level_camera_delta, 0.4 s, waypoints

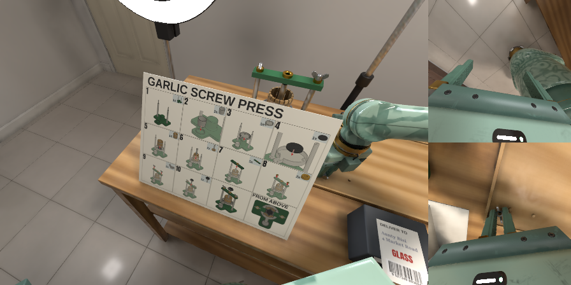R 314 477 276, 0 100 0, 99 0 14, 14. L -376 647 -62, 0 100 0, 97 0 23, 110. Base. Camera 1303, 0 78 63, 100 0 0

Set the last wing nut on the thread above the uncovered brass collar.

R499485500500499500486 L500500500500500500500 B500500500
